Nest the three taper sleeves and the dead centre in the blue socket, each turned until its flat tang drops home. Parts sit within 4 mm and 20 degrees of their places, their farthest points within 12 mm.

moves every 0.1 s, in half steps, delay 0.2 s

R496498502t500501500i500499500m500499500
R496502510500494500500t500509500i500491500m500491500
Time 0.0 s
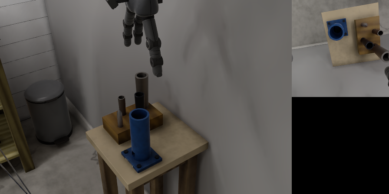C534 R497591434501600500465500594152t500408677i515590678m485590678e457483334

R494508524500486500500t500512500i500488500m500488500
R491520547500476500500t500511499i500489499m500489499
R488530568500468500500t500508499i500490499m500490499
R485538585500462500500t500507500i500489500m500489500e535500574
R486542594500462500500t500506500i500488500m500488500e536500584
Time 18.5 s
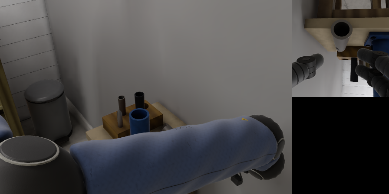C534 R534656414461547579410500456054t500461676i515537678m485537678e467565301

R505542489530500515500
R500540494529500513500
R496536502527500512500
R494534503524502512500e495586511
R496530504523502511500e490584510
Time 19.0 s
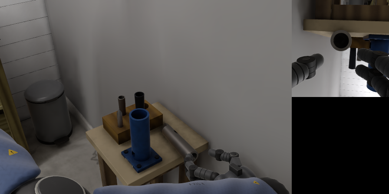C534 R536666411455515588411500454054t500461676i515537678m485537678e468584305

R497524503519500509500
R496516504513500507500
R496506504
hold
hold
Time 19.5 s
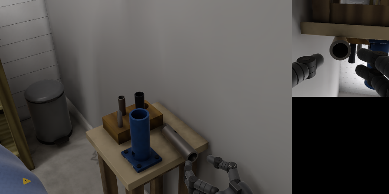C534 R535671412454502589411500454054t500461676i515537678m485537678e466598307

hold
R495502511
R488504524
R481504537
R480502542
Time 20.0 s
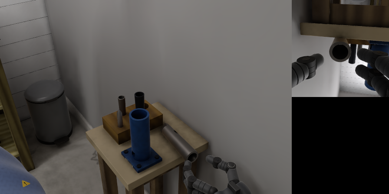C534 R534672415454502589411500454054t500461676i515537678m485537678e466599307

R483500536
R487498526
R490496513
R496496504
hold
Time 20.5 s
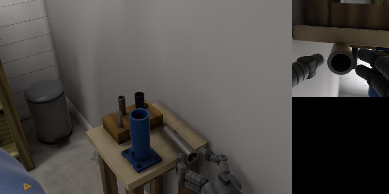C534 R531673422454502589411500454054t500461676i515537678m485537678e466601307

hold
Rt500504500i500496500m500495500
hold
Rt500504500m500495500
Rt500504500i500496500m500495500
Rt500504500i500496500m500495500
Rt500504500m500495500
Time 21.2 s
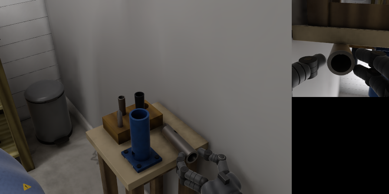C534 R531673422454502589411500454045t500465676i515533677m485533678e466601307

Rt500504500i500496500m500495500
Rt500499500i500496501m500499500
Rt500499500m500501500
Rt500505499i500498500m500496499
Rt500516496i500492497m500489497
Rt500517495i500491497m500488497
Rt500517494i500489496m500487496
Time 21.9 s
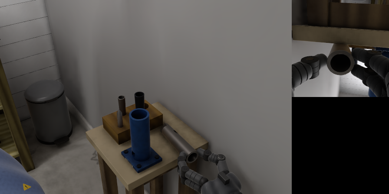C534 R531673422454502589411500454036t500469676i515528678m485528678e466601307

Rt500517494i500488496m500486496
hold
Rt500516495
hold
R497494503499500499500
R497486503494500497500
R496476504487500493500t500517494i500487496m500485495
R493464507481500491500t500520493i500485495m500483495
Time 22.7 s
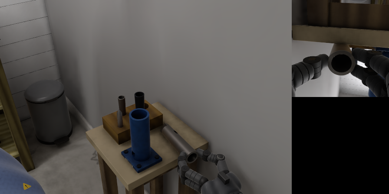C534 R531672422454504589411500454034t500471676i515528678m485527678e466599307

R493456510477500489500t500522492i500483494m500481494
R492450514474500487500t500523491i500482494
R493446516473500485500m500481494e507432493
R491446519470500485500e504436496
R487448523468498484500e506436503
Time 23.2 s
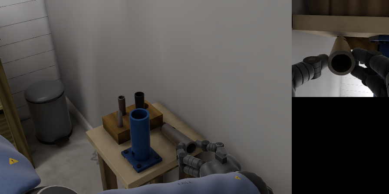C534 R529661425457530585411500455034t500471676i515528677m485527678e467580303

R485446524468498484500e510432504
R484448529468498484500
R482452530468498484500
R481454535467498485500
R480456536467500485500
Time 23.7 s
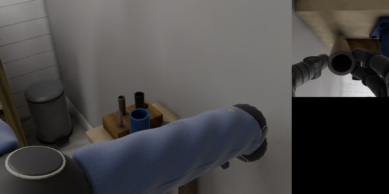C534 R526650431464559572411500455034t500471676i515528677m485527678e468563302

R478458537468502484500
R473462538468504484500
R470466538470506485500
R469468539470510485500e518456533
R469472539471512487500e519454538
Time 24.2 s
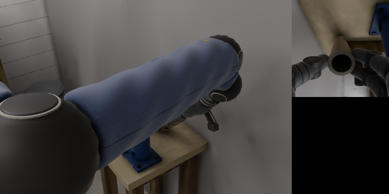C534 R520641440477581553409501459034t500471676i515528677m485527678e471551308

R469476539471514487500
R470480540470516488500
R473482543470516488500
R474484545471516490500
R476488546471516490500
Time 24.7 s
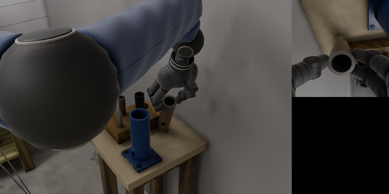C534 R514637448492594534404503471034t500471676i515528677m485527678e477538321

R480490544473514491500
R483494542474514492500e534458598
R487496534480512495500e525462587
R491496524484508496500e515466566
R493496513490506499500e507476545
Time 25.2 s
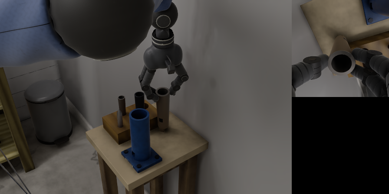C534 R510636458503599512402505483034t500471676i515528677m485527678e486526345

R495496506496502499500
R497496503499500499500
hold
hold
R497486500
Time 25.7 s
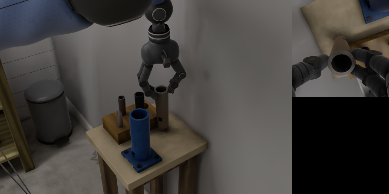C534 R509636460504600507401505485034t500471676i515528677m485527678e487523351

R497474500
R499456501
R497440503e483454500
R496426502500504500500e475432504
R494408500499508501500e475438501
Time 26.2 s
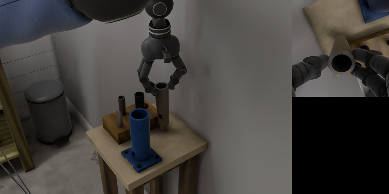C534 R509628460504600507401505485034t500471676i515528678m485527678e485518351

R496404496499512501500e473442499
R496406493499516501500e465430502
R493406487497520503500e463434498
R487408482497520503500e459434494
R479414472497520503500e454434487
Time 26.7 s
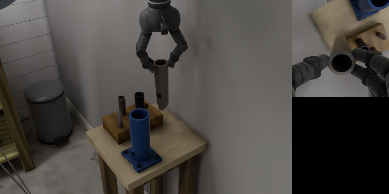C534 R508607458503600505400503498034t500471676i515528678m485527678e476499351

R475422460497520503500e457450473
R469436449497520503500e458466460
R466450437496520504500e451462456
R460462432496520504500e453472448
R460472432497520503500e463492443
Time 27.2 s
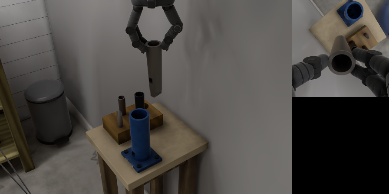C534 R501589444501600503402501518034t500471676i515528678m485527678e463486342

R463484437497518503500e473508444
R469492446497514503500e480512454
R476496461497510503500e488512466
R484496476497508503500e494510478
R490494490e498506490
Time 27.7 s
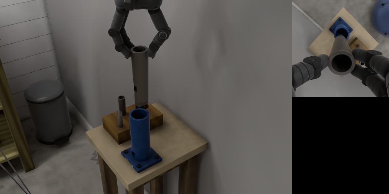C534 R493588429499600501405499532034t500471676i515528678m485527678e455486328

Re498502496
R496492502
Rt500522492i500481493m500480493
R497492500
R497498500501500499500
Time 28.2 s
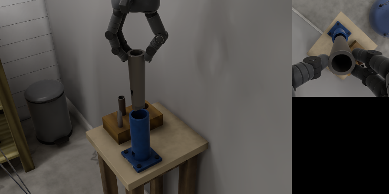C534 R493588428499600501406499533034t500471676i515528678m485527678e455486327

R497506500503500497500
R497516500
R496522502
R496528502e513518495
R496530502e513518495
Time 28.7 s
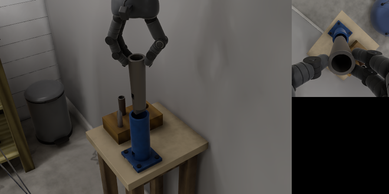C534 R493593428500600502406499533034t500471676i515528678m485527678e456489325

R496538502e514522497
R496546502e517528497
R497552500e520532497
R497556500e521532498
R496560502e523534499
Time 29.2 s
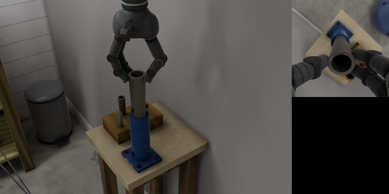C534 R492606428500600501406499533034t500471676i515528677m485527678e461495326

R496560502e523534499
R497554500e520532499
R497548500e517530500
R496538502e514526500
R496528502e513522498
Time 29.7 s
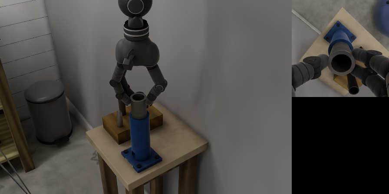C534 R492625428500600501406499533034t500471676i515528677m485527678e467503327

R496518502e511526494
R497510500e510530490
R497502500e505522491
Re501508493
hold
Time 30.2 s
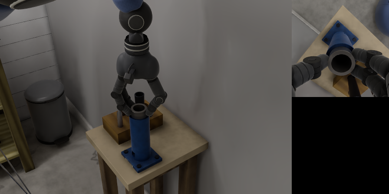C534 R493630428500600502405499533034t500471676i515527677m485527678e470508327

hold
R497500500t500517494i500486495m500485495
R497498500t500506499i500495499m500495499
R497496500t500499500i500501500m500501500
R497494500t500498500i500502500m500502500
R497484500t500497500i500503500m500503500
R497468503t500496500i500504500m500504500
R498450517500502500500t500493500i500506500m500508500e490476505
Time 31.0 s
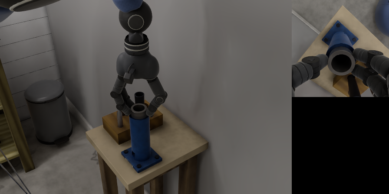C534 R492628428500600502405499533040t500467676i515530678m485531678e469508327

R497444535t500495500e496466524
R498466564499504499500i500504500m500504500e516472556
R498494589497504500500e535484585
R497516599499504501500e542496598
R497522599500504500500e541502594
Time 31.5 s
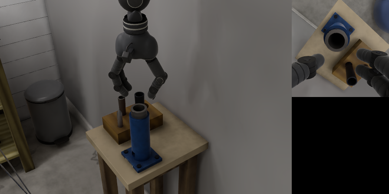C534 R492621441500600501406500535052t500462676i515536678m485537678e472501339

R497528585500504500500e538512582
R496532571501504499500e532518571
R496530548501504499500
R498526526501504499500
R497514509
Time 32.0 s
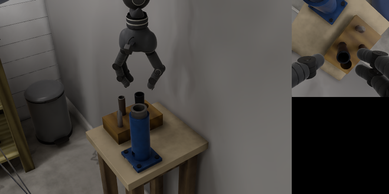C534 R492629462500600500408500539052t500462676i515537678m485537678e480502361

hold
hold
hold
R497510503t500504501i500497501m500495500
R497522503i500496501
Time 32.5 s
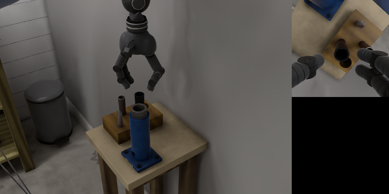C534 R492631463500600501408500539052t500462676i515537678m485537678e481503362

R499532501t500504500i500495500m500495500
R497536500t500506499i500495499m500495499
R497532500t500501500i500498500m500499500
R496522502
R496510502t500499500
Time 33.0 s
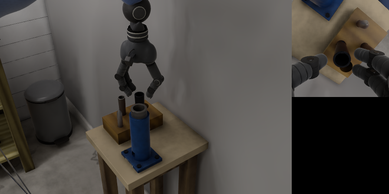C534 R492640463500600500408500539040t500468676i515531678m485531678e484509364

hold
hold
Rt500504500i500495500m500496500
Rt500505500i500494500m500495500
Rt500505500i500494500m500495500
Rt500505500i500494500m500495500
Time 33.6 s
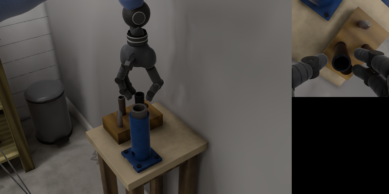C534 R492641463500600501408500539038t500469677i515529678m485530678e485510364

Rt500505500i500494500m500495500
Rt500505500i500494500m500495500
Rt500505500i500494500m500495500
Rt500501500i500498500m500499500
R499498501t500507497i500494497m500495498
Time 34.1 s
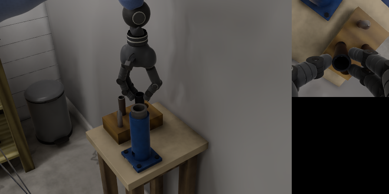C534 R492641463500600501408500539024t500476677i515521679m485523679e485510364

Rt500513494i500490495m500490496
Rt500518493i500487495m500486495
hold
Ri500487496
hold
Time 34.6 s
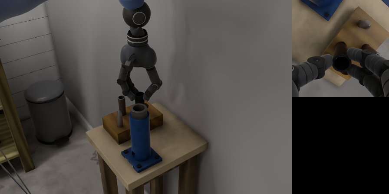C534 R492641463500600501408500539020t500478676i515520678m485522678e485510364

hold
R497482500e494488500
R499464501
R497442503
R497422500
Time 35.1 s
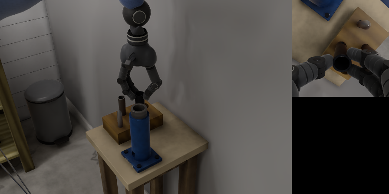C534 R492638463500600501408500539020t500478676i515520678m485522678e484507364

R498404493500502500500e470456477
R498398484499506501500e465452470
R498400470499510501500e462458459
R499404455499510501500e460464446
R500408445499510501500e457470438
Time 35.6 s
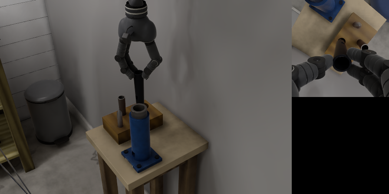C534 R492612458500600501410500544020t500478676i515520678m485522678e475495356

R498412441499512501500e457474438
R498422435499512501500e457482432
R499432425499512501500e455486428
R499454422499512501500e449478435
R499474428499512501500e452480443
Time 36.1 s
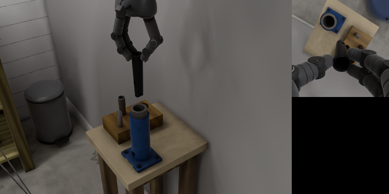C534 R492593441499600501415499552020t500478676i515520678m485522678e463489337

R498488443499510501500e469498454
R497496462499506501500e485510466
R498498482
R498496496499502499500
hold
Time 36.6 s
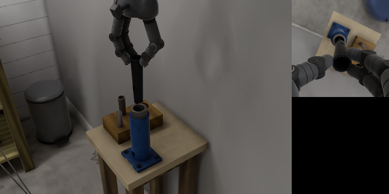C534 R493591428498600502419497558020t500478676i515520678m485522678e455487326

hold
R497500503499496501500
R499508501499494504500
R499516501
R497522503
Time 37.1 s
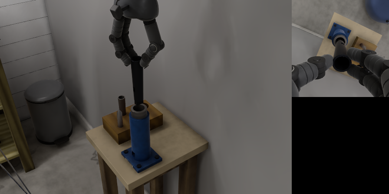C534 R493593428497600501418497557020t500478676i515520678m485522678e456487327

R496528502
R496532502e513516498
R496542502e516520498
R496550502e520528499
R497558500e521534498
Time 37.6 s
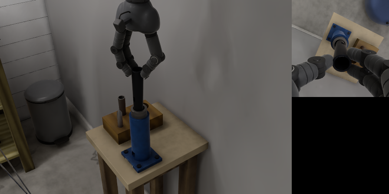C534 R493602428497600500418497557020t500478676i515520678m485522678e459491327

R497560500e523534499
R497558500e521532501
R496552502
R496540502
R497528500
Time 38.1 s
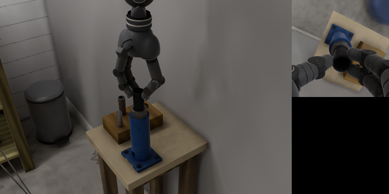C534 R493618428496600500418497557020t500478676i515520678m485522678e465499329

R497520500
R497514503
R497506503
hold
hold
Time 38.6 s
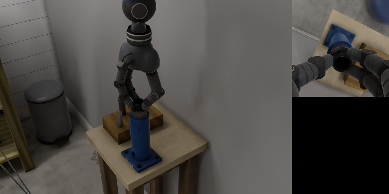C534 R493624428497600501418497557020t500478676i515520678m485522678e467502329

Rt500508498i500493498m500493498
R499498501t500499500i500499500m500499500
Rt500498500i500501500m500501500
R499494501t500497500i500503500m500503500
R497482500t500497500i500504500m500504500
R496466504t500493500i500510500m500508500e490484499
R489452520499504499500t500493500i500510499e490472513
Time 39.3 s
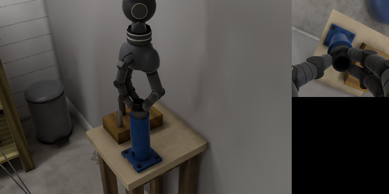C534 R493624428497600501418497557026t500475676i515523679m485525678e467502328

R483448539499508499500i500507499e497472527
R472478564499512499500e516482548
R467512584499514499500i500500501e535494571
R464536593499516499500i500499500e543504582
R462540593501516499500i500499500e542512584
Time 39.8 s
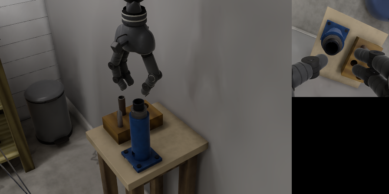C534 R488616438498600500422498562042t500468676i515532678m485532678e469495340

R460542589501516499500e542516584
R463546586501516499500e541522585
R468552574501516499500e538528577
R473556560501516499500e534534565
R484548537501514499500e527534542
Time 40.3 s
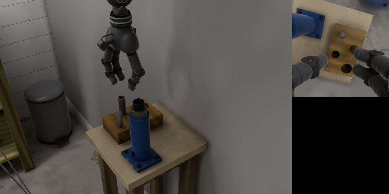C534 R479630464499600499433500574041t500468676i515531678m485532678e479498365

R491536516501510499500e519528518
R494518503501506499500
hold
hold
R499496501
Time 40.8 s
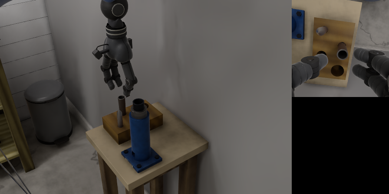C534 R476638469500600500439500580041t500468676i515531678m485532678e483503372

R499498501t500503500i500496500m500495500
R499508501t500502500i500498500m500497500
R499520501t500508498i500494498m500493498
R499530501t500501500i500499500m500498500
R497534503t500507499i500494499m500494499
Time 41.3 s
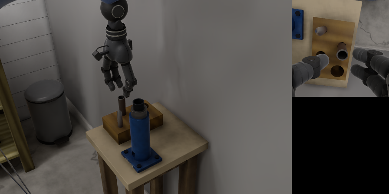C534 R477640469500600500439500579035t500471676i515528678m485528678e484505373

R497530503t500499501i500500501m500501501
R496520502t500504500i500498500m500497500
R497508500t500497501i500502501m500502501
Re500502497
Rm500502500
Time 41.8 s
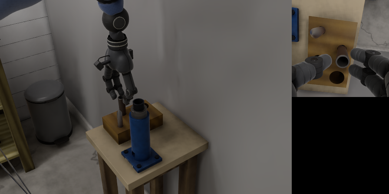C534 R477647469500600500439500579028t500475676i515526678m485525678e487509374

R497498503
hold
hold
Rt500505500i500495500m500495500
hold
Ri500495500
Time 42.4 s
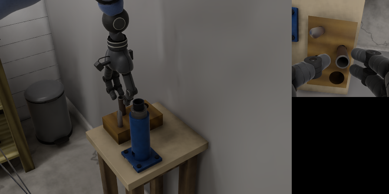C534 R477648469500600500439500579031t500473676i515526678m485526678e487509375

Rt500505500i500495500m500495500
Ri500495500m500495500
Rt500504500i500495500m500495500
Rt500505500i500495500m500495500
Rt500501500i500499500m500499500
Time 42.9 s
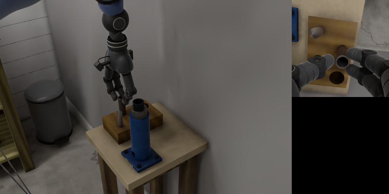C534 R477648469500600500439500579017t500479676i515519678m485519678e487509375

Rt500504498i500497498m500497498
Rt500509496i500493497m500493497
Rt500513495i500490496m500490496
Rt500512495m500491497
hold
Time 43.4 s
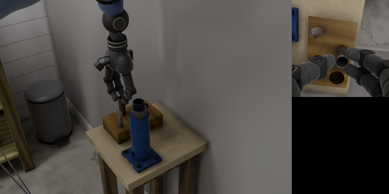C534 R477648469500600500439500579013t500482676i515517678m485517678e487509375

Rm500491497
hold
hold
R497482500
R497464500
R499442501e483468484
